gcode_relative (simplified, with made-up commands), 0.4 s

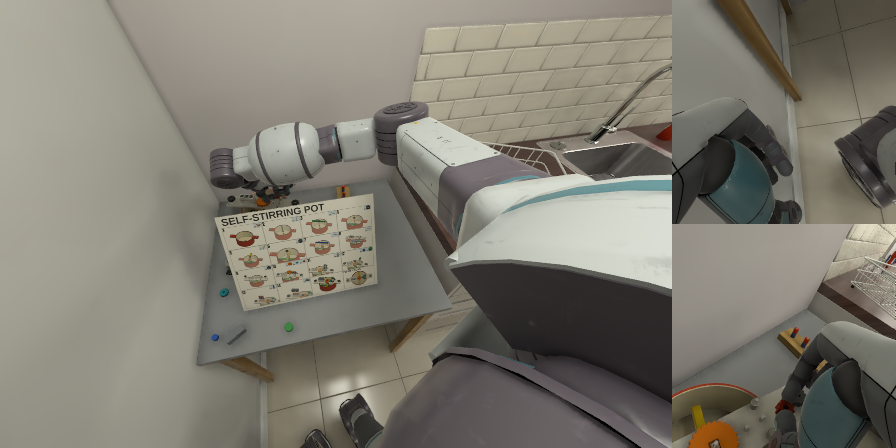R 717 -230 937, 16 -4 -99, -8 -100 3, 3, tips 25 41 133, 27 73 135, 9 56 79. L 80 221 561, -45 -1 -89, -89 0 45, 30, tips 21 -33 153, 30 -83 154, 6 -83 155. Base. Head -36 51. Camera 106 -45 1531, 51 -37 -78, -59 -81 0

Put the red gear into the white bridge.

T1 G91 G1 X12.0 Y-2.2 Z-23.4 A0.0 B0.0 C-0.8 S0.0
T2 G91 G1 X0.0 Y0.0 Z0.0 A0.0 B0.0 C0.0 S29.8
